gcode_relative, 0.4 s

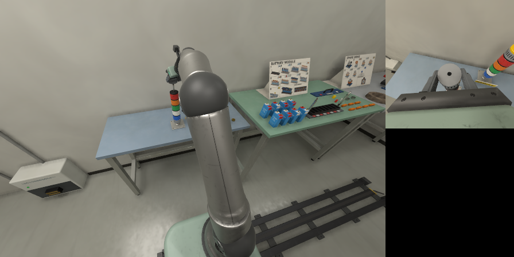R 745 42 1093, 72 26 -65, 34 -94 0, 52. Base. Camera 12 128 1395, 70 -20 -69, -27 -96 0

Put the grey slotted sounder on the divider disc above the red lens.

G91 G1 X0.1 Y0.4 Z-50.2 A0.0 B0.0 C0.0 S42.4
